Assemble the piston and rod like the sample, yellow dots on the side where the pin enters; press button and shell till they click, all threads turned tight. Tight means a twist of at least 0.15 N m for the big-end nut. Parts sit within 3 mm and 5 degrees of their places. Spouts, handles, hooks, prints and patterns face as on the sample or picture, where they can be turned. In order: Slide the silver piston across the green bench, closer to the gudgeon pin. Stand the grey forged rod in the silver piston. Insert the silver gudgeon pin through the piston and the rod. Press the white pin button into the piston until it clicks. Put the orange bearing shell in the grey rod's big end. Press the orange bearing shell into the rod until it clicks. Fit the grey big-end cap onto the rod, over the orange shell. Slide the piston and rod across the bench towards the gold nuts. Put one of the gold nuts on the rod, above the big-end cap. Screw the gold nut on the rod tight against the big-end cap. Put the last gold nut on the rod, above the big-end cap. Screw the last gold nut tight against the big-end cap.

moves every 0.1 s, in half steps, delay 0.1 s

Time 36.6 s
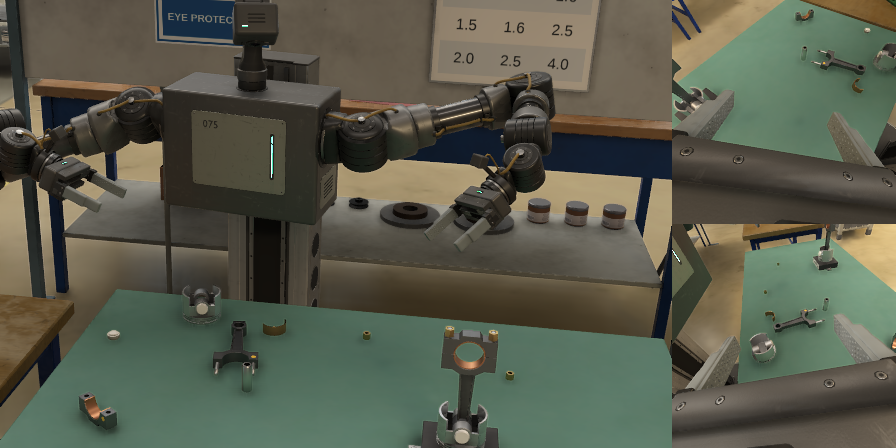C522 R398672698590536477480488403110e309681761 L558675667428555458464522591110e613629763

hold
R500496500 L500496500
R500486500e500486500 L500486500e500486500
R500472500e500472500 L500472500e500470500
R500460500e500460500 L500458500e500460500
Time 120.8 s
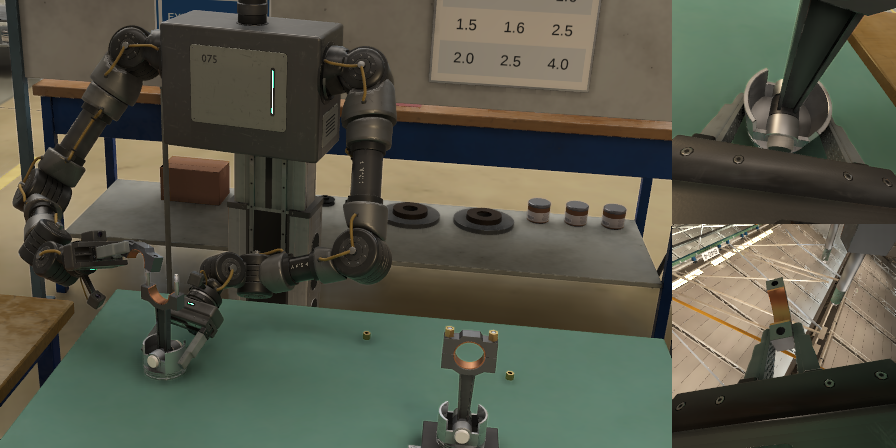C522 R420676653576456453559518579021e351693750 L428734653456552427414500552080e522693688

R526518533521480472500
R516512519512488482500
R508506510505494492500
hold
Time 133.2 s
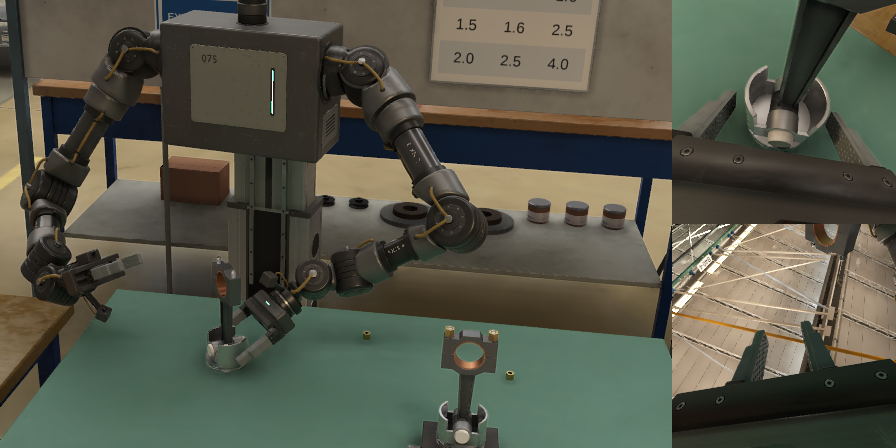C522 R414690664578455457554515583039e347693758 L459733664425552459452500588106e568671681

R525522497457512545500 L548470524502500499500
R526526496449512552540 L557470530504498499500
R527528498443510552540 L562474532510496494500
R525528499440508551540 L565480530517492489500
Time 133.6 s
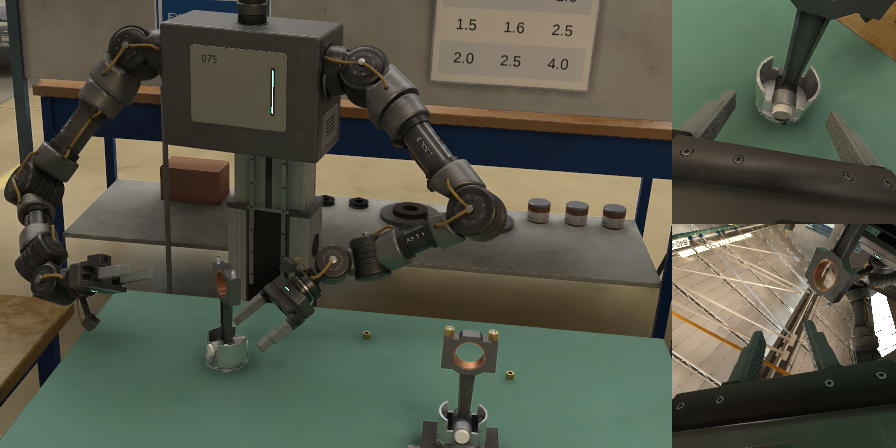C522 R419695664588470464547559566060e341686750 L470727670427555460450498587106e579665685

R527526498440504549540 L571488528526488484500
R526526496440500549531 L574498531534484478460
R526528496437498548500 L579500532539482472460e526424479
R525528499436494544500 L581502531538480470460e516422470
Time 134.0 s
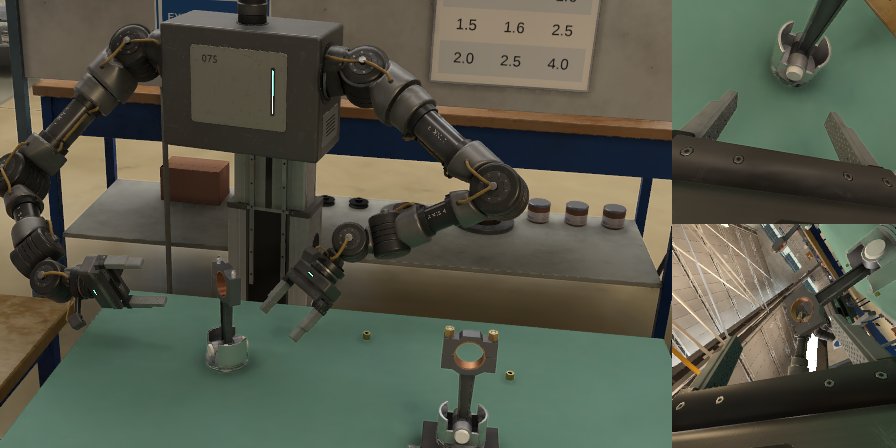C522 R425701663595489472520593530106e337677740 L485725676440573467440487579088e588652685

R525528499437490542500 L582504528538478470460e504426466
R525526499435486542500 L583504532537474468465e487430456
R525526497434484541500 L585502531534474467500
R523528498435480538500 L587502531533472464500
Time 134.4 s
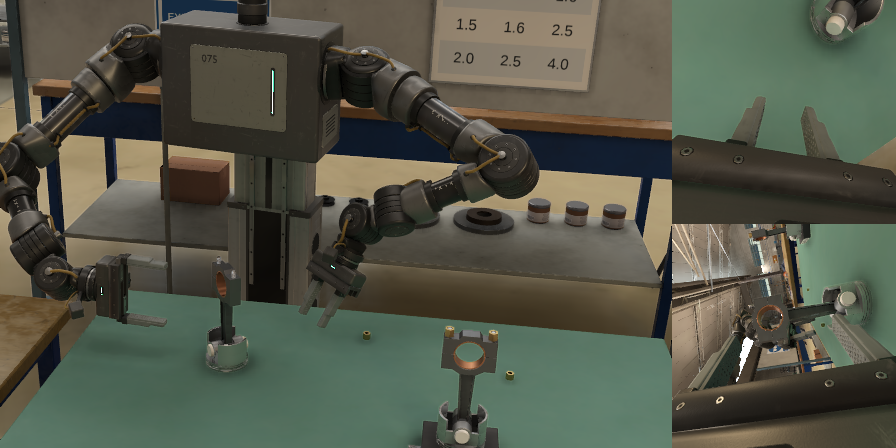C522 R430706663598508482489598484106e337668729 L502726683462590479425483564038e587638678

R523528499435476536500 L587502531530472462500e452454443
R523528499434472534500 L586500527529472463500e452464454
R523528498435470532500 L576500524526474466500e460476464
R525526499436468529500 L566498521520478469500e469488469
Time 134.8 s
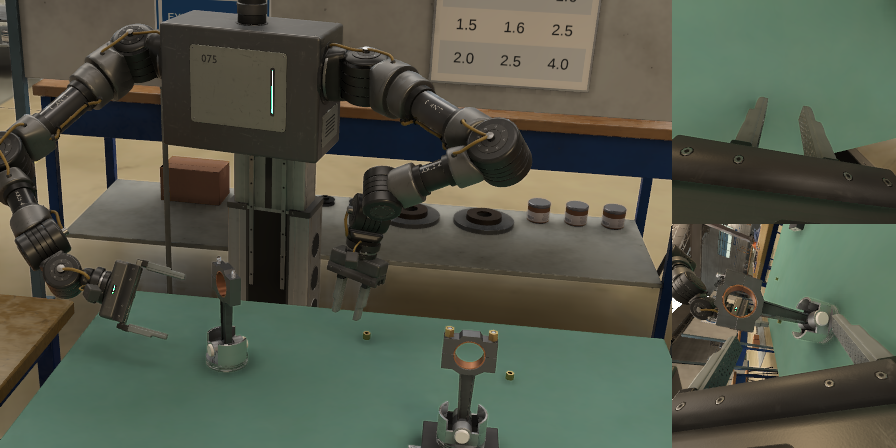C522 R435712662596526493475574438106e340659718 L519725689488599494411492545038e580630670

R523526499438464528500 L547498516513484478500
R521526498439460526500 L530498510509490484500
R521526498440456523500 L514500503
R521526498442456522500 L504500500
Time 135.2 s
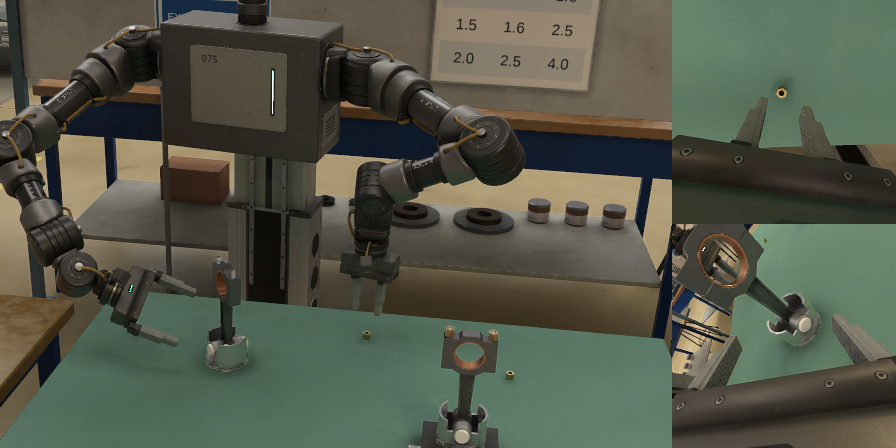C522 R439718662590543504488535407106e348650706 L526725691500600500407500537038e577629667

R519522499448458520500
R514520499456462515500
R511514500469472510500
R506510500481482507500
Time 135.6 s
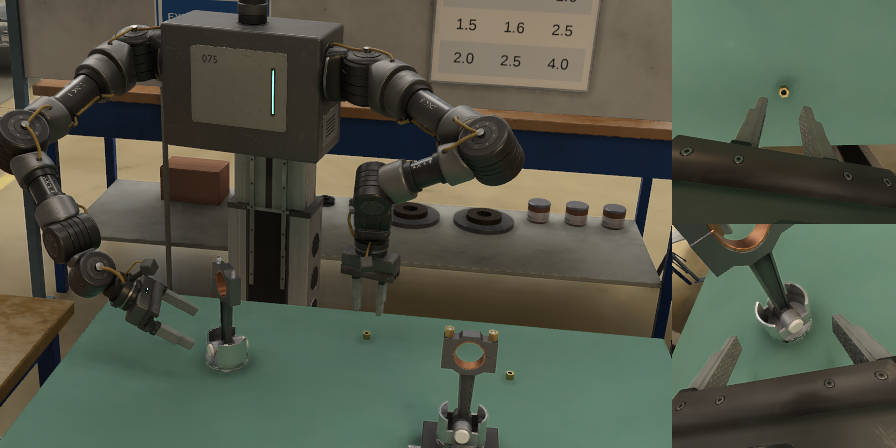C522 R443722661582556512512504401106e356643699 L527725691500600500407500537038e577629667

R502504499491492504500
hold
R501500502500500500500
hold
hold
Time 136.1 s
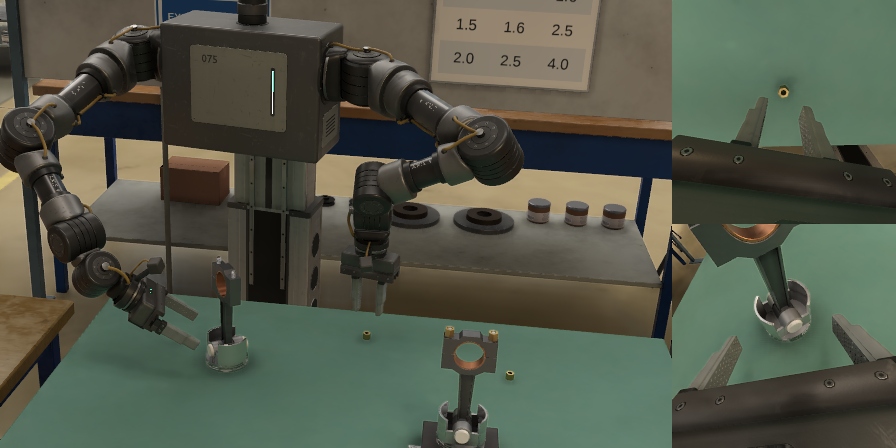C522 R443723661581557512515500401106e358642698 L527725691500600500407500537038e577629667

R511506502 L500518500500504500500
R525516503 L500538500500510500500
R543530507 L502554499500512500500
R557540508 L502558499500512500500
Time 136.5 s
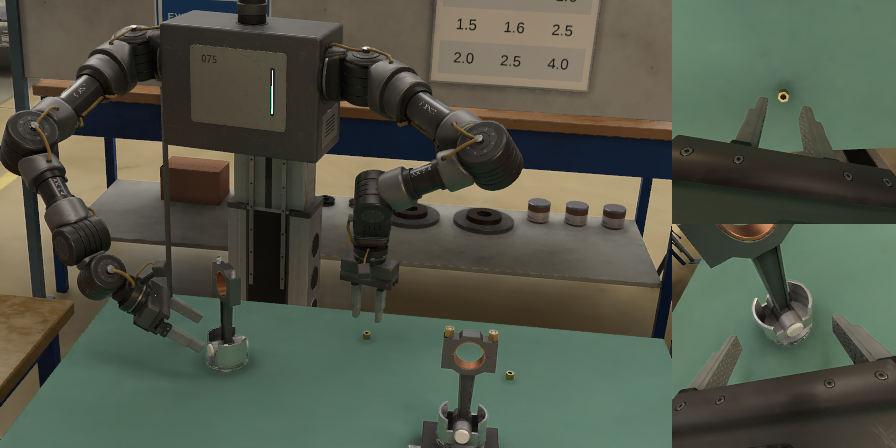C522 R448726662581557513515500401106e362645697 L527732691500600500409500542038e577634668

R557540508 L502546499500508500500
R548534507 L501528502
R531522507
R517512504 L498502501
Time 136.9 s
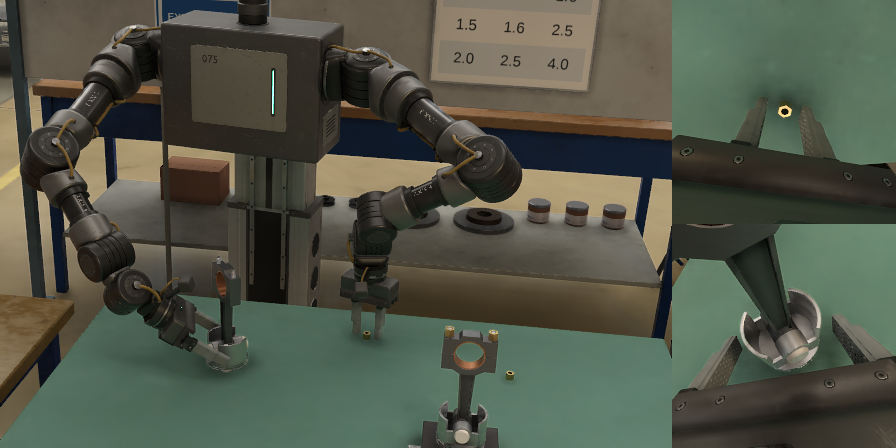C522 R458733664581557513516500401106e370651696 L527739691500600500411500546038e577639670

hold
hold
R500500500
R500500500500498500460 L500498500500500500462
hold
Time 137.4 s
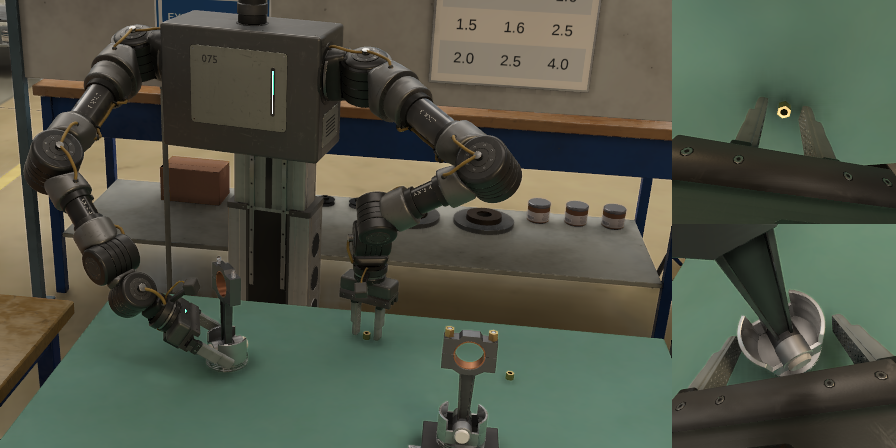C522 R459734664581557513515500401106e371652696 L527739691500600500411500546038e577639670

R500500500500500500500
hold
hold
hold
